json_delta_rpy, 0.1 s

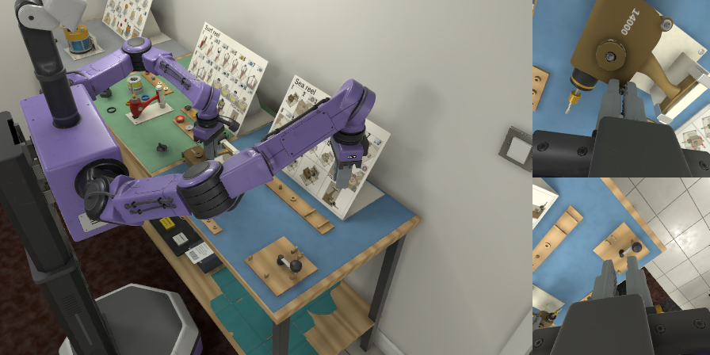R 540 -466 331, 0 0 -100, -42 -91 0, 15. L 426 19 116, 0 0 -100, 88 47 0, 8. Base. Camera -10 -1050 1043, 38 64 -67, 86 -51 0

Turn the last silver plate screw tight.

{"left": {"position": {"x": -0.3, "y": 0.3, "z": 0.0}, "rotation": {"roll": 0.0, "pitch": 0.0, "yaw": 0.1}, "grip": 0.19}}
